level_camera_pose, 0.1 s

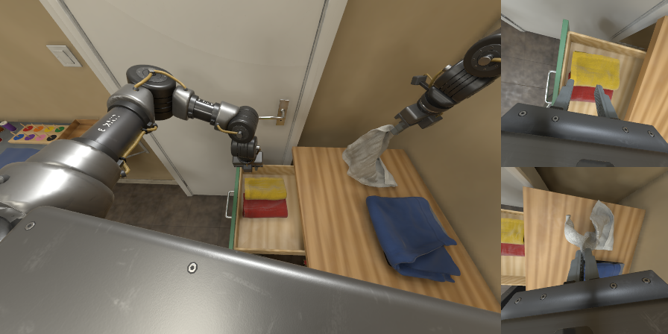R 504 405 425, 9 97 24, 94 -17 31, 5. L -1 596 397, 8 96 26, 100 -7 -5, 39. Base. Head 12 56. Camera 1533, 0 83 56, 100 0 0
R626601356509597524594483531005 L500649349508596526600493495039 B500500500 E500500

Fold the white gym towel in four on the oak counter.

R620593353507598521590485541000 E500499
